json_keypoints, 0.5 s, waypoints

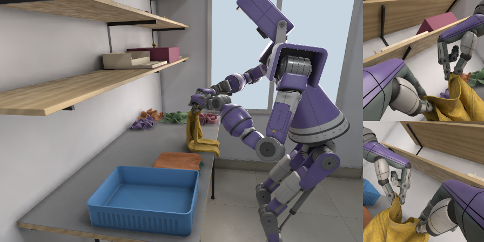R 474 -93 236, 50 45 -74, 56 49 67, 0, tips 14 38 126, 17 52 126, 6 45 63, -10 43 56. L 479 -8 233, 51 -42 -75, -58 47 -66, 0, tips 15 -37 126, 17 -53 126, 6 -45 62, -10 -43 55. Base. Camera 285 1160 569, 21 -93 -32, -98 -21 -3
{"right": {"points": [414.4, -146.6, 324.8, 468.8, -98.0, 229.0, 479.9, -88.2, 242.4], "thumb": [14.1, 38.5, 125.6], "index": [17.3, 51.9, 125.8], "middle": [6.0, 45.2, 62.8], "ring": [-10.1, 43.0, 55.6]}, "left": {"points": [417.8, 42.7, 322.7, 473.2, -3.4, 226.3, 484.8, -12.8, 239.6], "thumb": [15.5, -37.2, 125.6], "index": [16.8, -52.7, 126.0], "middle": [6.3, -45.1, 62.4], "ring": [-9.9, -42.8, 55.4]}, "base": [0.0, 0.0, 0.000]}

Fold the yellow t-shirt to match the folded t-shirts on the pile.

{"right": {"points": [418.5, -142.6, 331.0, 471.4, -92.8, 235.0, 482.3, -82.7, 248.3], "thumb": [16.9, 63.0, 116.1], "index": [20.1, 29.7, 115.7], "middle": [6.0, 45.2, 62.7], "ring": [-10.0, 42.2, 56.2]}, "left": {"points": [422.5, 43.9, 328.7, 476.8, -3.6, 232.3, 488.1, -13.3, 245.6], "thumb": [17.1, -61.0, 115.9], "index": [20.6, -29.4, 115.5], "middle": [6.4, -45.2, 62.3], "ring": [-9.9, -42.9, 55.3]}, "base": [0.2, 0.0, 0.000]}
